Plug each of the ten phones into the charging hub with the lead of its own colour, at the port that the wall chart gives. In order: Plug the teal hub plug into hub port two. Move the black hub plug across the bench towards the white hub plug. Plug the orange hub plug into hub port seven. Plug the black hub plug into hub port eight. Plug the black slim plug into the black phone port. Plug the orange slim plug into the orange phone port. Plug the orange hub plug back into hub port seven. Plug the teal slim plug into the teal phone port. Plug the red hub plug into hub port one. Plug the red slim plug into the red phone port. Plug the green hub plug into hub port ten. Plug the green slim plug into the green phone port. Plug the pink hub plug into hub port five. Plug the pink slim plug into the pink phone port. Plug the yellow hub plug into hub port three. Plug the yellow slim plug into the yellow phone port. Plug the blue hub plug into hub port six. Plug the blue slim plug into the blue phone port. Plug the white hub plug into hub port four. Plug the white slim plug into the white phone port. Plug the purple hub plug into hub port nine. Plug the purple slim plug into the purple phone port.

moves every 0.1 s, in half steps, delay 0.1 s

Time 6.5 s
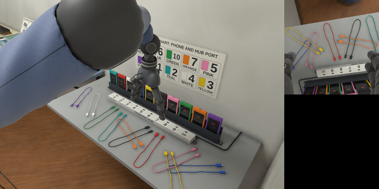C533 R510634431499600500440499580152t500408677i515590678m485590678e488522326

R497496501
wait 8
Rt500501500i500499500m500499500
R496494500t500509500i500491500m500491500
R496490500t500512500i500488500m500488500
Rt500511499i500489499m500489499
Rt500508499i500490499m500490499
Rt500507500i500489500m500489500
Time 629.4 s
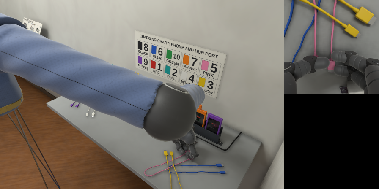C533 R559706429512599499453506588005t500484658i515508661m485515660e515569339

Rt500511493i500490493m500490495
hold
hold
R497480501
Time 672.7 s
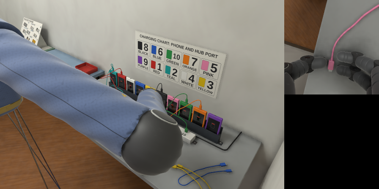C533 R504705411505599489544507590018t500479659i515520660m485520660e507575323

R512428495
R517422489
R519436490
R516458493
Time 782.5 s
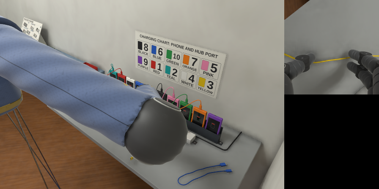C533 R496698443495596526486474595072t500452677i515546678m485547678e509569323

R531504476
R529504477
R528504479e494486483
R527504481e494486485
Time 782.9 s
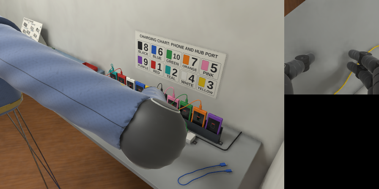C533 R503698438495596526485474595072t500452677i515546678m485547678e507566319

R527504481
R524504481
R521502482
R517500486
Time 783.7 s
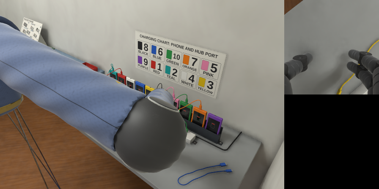C533 R511696433495596526485473595078t500446677i515546678m485547678e505562315

R492440502t500506500
R495460504
hold
R497498501
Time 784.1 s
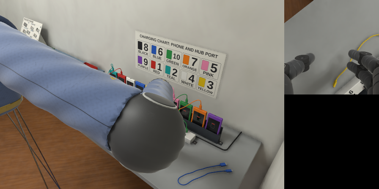C533 R510687433496596527485473595073t500451677i515546678m485547678e504558312

hold
R497496501
R503488506500496500500
R513484518502486497500
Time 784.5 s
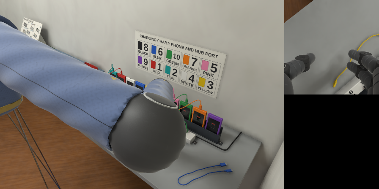C533 R510687433495596527485473595072t500452677i515546678m485547678e504558312

R536494547502458492500
R558506573502432488500e541520575
R575510592503416486500
R575510592502414488500
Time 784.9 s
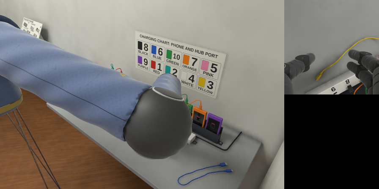C533 R519687444492596527452473583072t500452677i515546678m485547678e509561321

R561510580503430490500
R547512560501452494500
R525516532500476496500
R508520514
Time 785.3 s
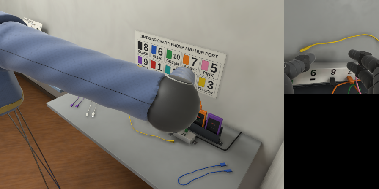C533 R532690459485596523419475553072t500452677i515546678m485547678e517566341

R500528500
R498532499
R497532501
R497526501
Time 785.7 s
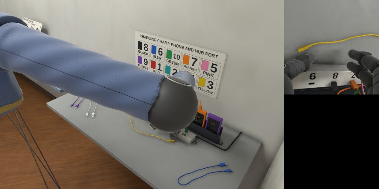C533 R533696460485596523418475552072t500452677i515546678m485547678e518569345

R495512497
R491502491
R487502486t500499500
R487502482e496496486
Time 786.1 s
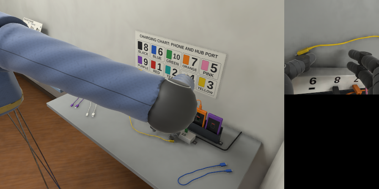C533 R532699459486596523418476552071t500453677i515546678m485547678e517570345

R487500479e495496484
R483500477t500498500e495496481
R480500475t500497500e494494478
R477500476e493498480
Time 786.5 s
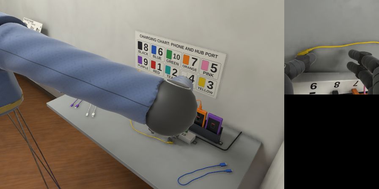C533 R530699455486596523418476552071t500453676i515546678m485547678e516569341

R474500476e493498480
R472500476
R472500476t500498501
R471500477
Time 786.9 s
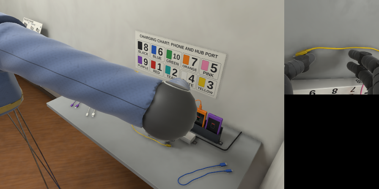C533 R526699450487596523418476552072t500452676i515546678m485547678e515567337

R470500479
R470502479
R470502481501500503500
R470502483t500500501
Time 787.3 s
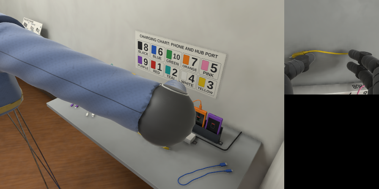C533 R521699447487596523418477552073t500451677i515546678m485547678e513567332

R469502485
R471502486
R473502487t500501500
R475502488
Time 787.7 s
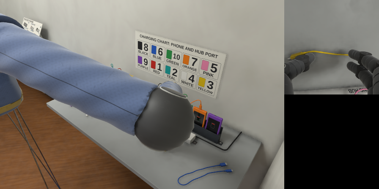C533 R516698444487596523418476552073t500451677i515546678m485547678e512566329

R481502489
R483502493
R487502495
R489500496
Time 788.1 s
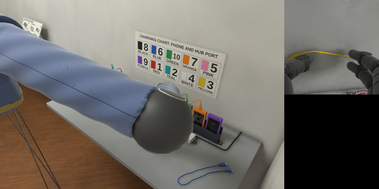C533 R513699442487596523418476552072t500452677i515546678m485547678e511566327

R492490498
R496474500
R501452503
R499442502
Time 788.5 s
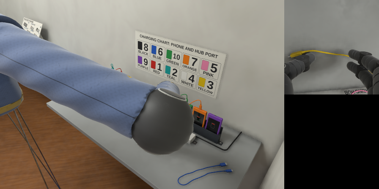C533 R513696442486596523418475552072t500452677i515546678m485547678e511565326

R496458503
hold
hold
hold
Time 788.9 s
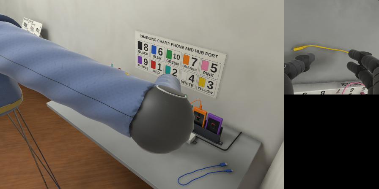C533 R513689442486596523418475552072t500452677i515546678m485547678e511562324

R501488498t500505493i500495493m500495493
R506476494496506500500t500509488i500488482m500488482
R516472488488528500500t500511483i500489484m500489483
R523478483479552500500t500511487i500490489m500490489e509492517
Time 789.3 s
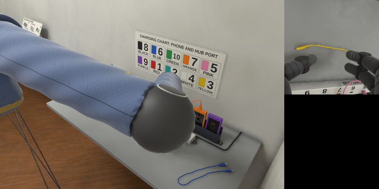C533 R514686442486597522420476555055t500459669i515536666m485537667e511562324

R529486482473572499500t500507493i500490497m500490497e514498528
R532490484471582498500t500504498i500489499m500490499e518500538
R531494481472588496500t500503500i500488500m500488500
R532494479474588493500t500505500i500495500m500495500
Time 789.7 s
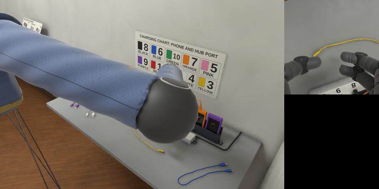C533 R521684437495599509460490591034t500468658i515525660m485526660e513561329

R530496480476584489500t500506500i500495500m500495500
R530498480480578487500t500505500m500497500
R528504483484566487500t500504500e516492537
R525512484488550489500t500504500m500498500e515488531
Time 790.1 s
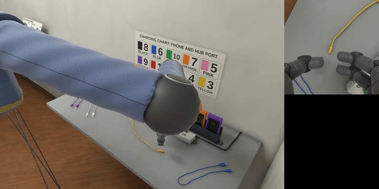C533 R528684433503600495517505598022t500474659i515519660m485519660e516563336

R515516490493528492500t500505500e508496518
R504518493t500500499
R499510497t500503498i500497499m500497499
Rt500502500i500499500m500500499
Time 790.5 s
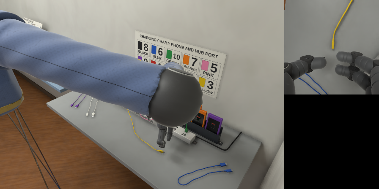C533 R531688430505599490534508594018t500478658i515518660m485518660e518561340

Rt500504499i500498499m500497499
Rt500501501i500501500m500501500
hold
Rt500500501m500502501
R493500501
R487508502
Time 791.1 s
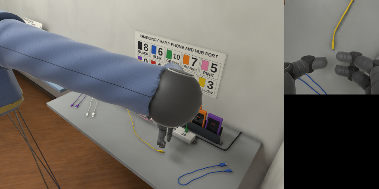C533 R531689431506599490534508594015t500480658i515518660m485517660e518562341

R479522504502498501500
R473538508
R474546506501498503500
R479544504
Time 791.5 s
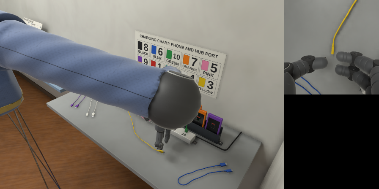C533 R528693431505599490533507594015t500481659i515518660m485518660e518564342

R487534502
R493522501
R497510501
hold
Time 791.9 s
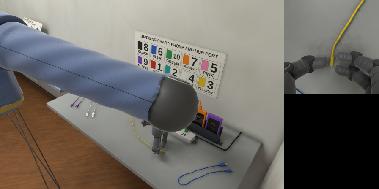C533 R525701432504599490533508594015t500481659i515518660m485518660e517568344

hold
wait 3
R498496503
R501496507
R503496511503500499500
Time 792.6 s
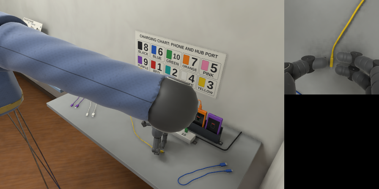C533 R526702432504599491533508594015t500481659i515518660m485518660e517568344

R503496511
R502498505
hold
R497500501
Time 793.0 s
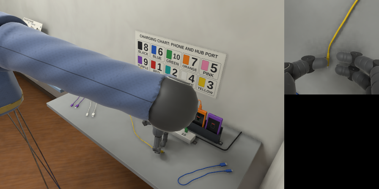C533 R527702434504600492533506594015t500481659i515518660m485518660e518569345

R496502500
R496504500
R497502501
R497502501
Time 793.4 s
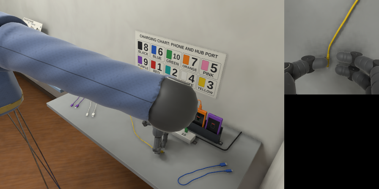C533 R526703434504600492533506594015t500481659i515518660m485518660e518569345

R497502501
hold
R497496501
hold
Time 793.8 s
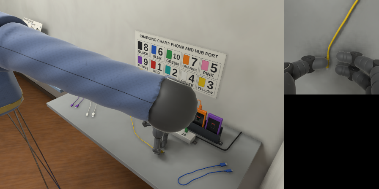C533 R527704434504600492533506594014t500481658i515518660m485518660e518570345

hold
hold
hold
hold
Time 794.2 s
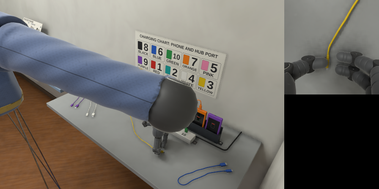C533 R527704434504600492533506594015t500481658i515518660m485518660e518570345

R497498496
R495498493
R494498490
R494500490t500499501
R493502492
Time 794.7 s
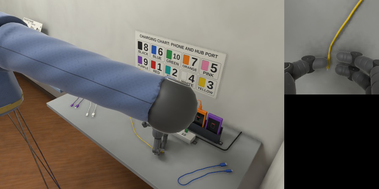C533 R526704433504600492533506594014t500481658i515518660m485518660e517569344

R495502493
R497502494
R496502495
R495502497t500500499
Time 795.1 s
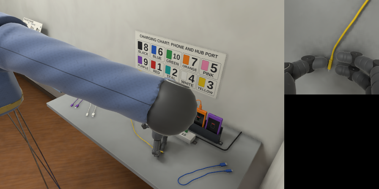C533 R526705431504600492533506594015t500480659i515518660m485518660e517570343

R497502498
hold
hold
hold
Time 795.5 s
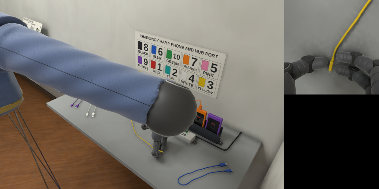C533 R525706431504600492533506594015t500480658i515518660m485518660e517570343

R497480498t500498500i500503500m500503500
R499466502500502500500
R509470517503514504500m500502500
R516488529505524507500
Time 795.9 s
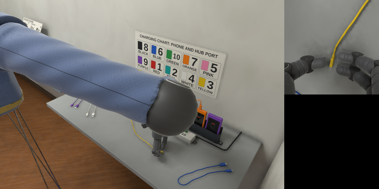C533 R526702431504600492534506594019t500479658i515520660m485520660e517569342

R514502524504518505500
R505510507
R496508495
R492504489500500500500
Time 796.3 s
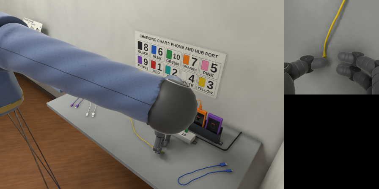C533 R528703435500600494544505590019t500478658i515521660m485520660e517570344

R491504488
R491506488t500499501
R492508489
R495508493
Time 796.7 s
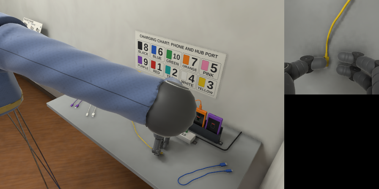C533 R527705432500600494544506590020t500478658i515521660m485520660e517570342

R496504495
hold
Rt500499502
Rt500498502
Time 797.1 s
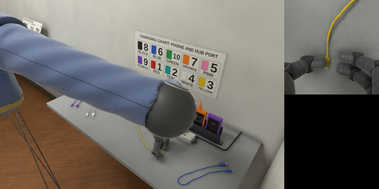C533 R527705432500600494544506590019t500479657i515521660m485520660e516570342

Rt500502502i500496500m500496500
R495498497t500503501m500495500
R492496493t500503501i500495500m500495500
R487498490498504499500t500503501i500495500m500495500
R482500492496508500500t500502501i500495500m500495500
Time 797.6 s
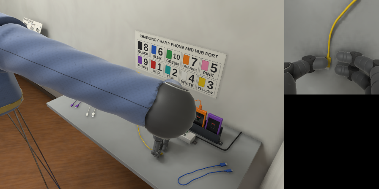C533 R526705431500600494544506590012t500482658i515517660m485516660e516570341

R486502497493510501500t500502501i500495500m500495500
R492502502493508501500t500502501i500495500m500495500
Rt500502501i500495500m500500499
R497502501498502499500t500502501i500495500m500500499
